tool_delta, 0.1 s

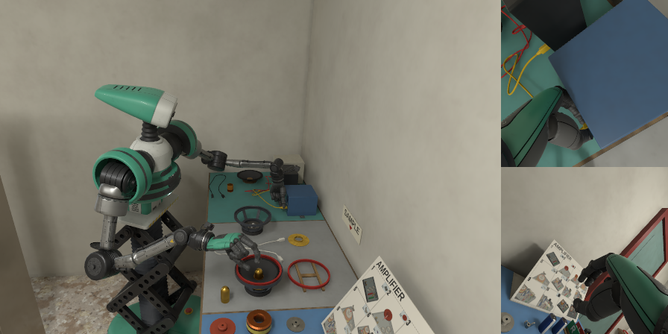R 17 649 822, 69 63 -36, 64 -76 -10, 29, tips 15 25 124, 23 68 125, 6 69 126, -10 40 66, -21 39 59. L 185 839 1512, 16 84 -52, 3 -53 -84, 12, tips 16 -32 125, 23 -59 125, 6 -59 126, -10 -43 56, -22 -42 51. Base. Camera 886, 1 38 92, 100 -2 0

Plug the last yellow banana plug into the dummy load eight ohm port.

R500500500500500500501t500500500i500500500m500500500l500500500 L499504493500500500509t500506499i500493500m500493500r500501502l501502502
